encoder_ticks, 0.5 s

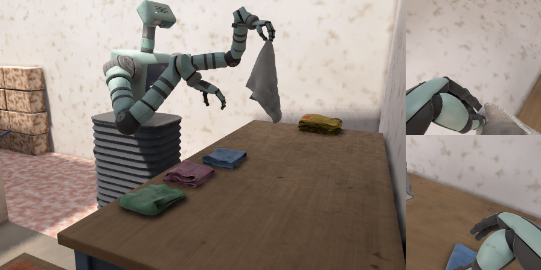R joints 41 41 -4 127 88 -119 102, 496 -184 1012, 7 47 -88, 99 -14 0, 60, tips 13 3 105, 18 76 106, 3 75 106. L joints 91 49 -29 94 82 -93 61, 617 107 1267, 46 -18 -87, -81 32 -50, 3, tips 12 -30 105, 18 -48 105, 3 -45 106. Torso joints 219. Base. Camera 1004 -1350 1214, -42 87 -25, 90 44 1
2510,2516,2006,3488,3054,696,3209,60,13,3,105,18,76,106,3,75,106,3088,2604,1717,3113,2977,993,2738,3,12,-30,105,18,-48,105,3,-45,106,219,0,0,2048

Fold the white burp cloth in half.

2511,2436,1980,3541,2921,705,3392,60,13,3,105,18,76,106,3,75,106,3119,2586,1673,3108,2922,933,2851,0,13,-33,104,18,-46,105,4,-43,105,219,0,0,2048
